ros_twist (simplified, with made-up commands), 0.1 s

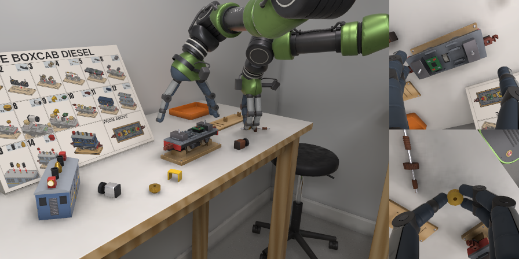R 497 -194 48, -3 3 -100, -74 67 5, 16, tips 0 -17 145, 12 15 146, -12 16 147. L 555 24 113, 0 0 -100, 47 88 0, 126, tips 0 75 145, 12 -75 147, -12 -74 146. Base. Camera 26 689 351, 58 -76 -31, -79 -61 2

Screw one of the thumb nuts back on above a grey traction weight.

right_twist: {linear: {x: 0.000, y: 0.000, z: 0.000}, angular: {x: 0.00, y: 0.00, z: 0.00}}
right_gripper: {position: 0.001}
right_thumb: {thumb_x: 0.000, thumb_y: 0.000, thumb_z: 0.000}
right_index: {index_x: 0.000, index_y: 0.000, index_z: 0.000}
right_middle: {middle_x: 0.000, middle_y: 0.000, middle_z: 0.000}
left_twist: {linear: {x: 0.002, y: 0.047, z: -0.006}, angular: {x: 0.05, y: 0.01, z: 1.93}}
left_gripper: {position: 0.126}
left_thumb: {thumb_x: 0.000, thumb_y: 0.000, thumb_z: 0.000}
left_index: {index_x: 0.000, index_y: 0.000, index_z: 0.000}
left_middle: {middle_x: 0.000, middle_y: 0.000, middle_z: 0.000}
cmd_vel: {linear: {x: 0.000, y: 0.000}, angular: {z: 0.00}}
